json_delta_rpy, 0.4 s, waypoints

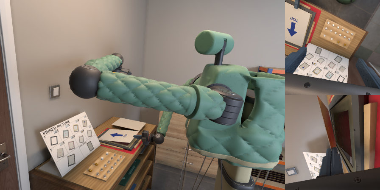R 536 -377 75, 97 -21 -15, -16 -3 -99, 0. L 634 -97 511, 0 0 -100, 0 100 0, 110. Base. Camera 317 983 794, 13 -96 -25, -99 -15 6

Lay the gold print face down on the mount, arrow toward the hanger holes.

{"right": {"position": {"x": 2.1, "y": -1.4, "z": -2.7}, "rotation": {"roll": 1.3, "pitch": -0.2, "yaw": 1.3}}, "left": {"position": {"x": -0.2, "y": -0.1, "z": 0.1}, "rotation": {"roll": 0.0, "pitch": 0.1, "yaw": 0.0}}, "base": {"forward": -0.2, "left": -0.1, "turn_left": 0.0}}
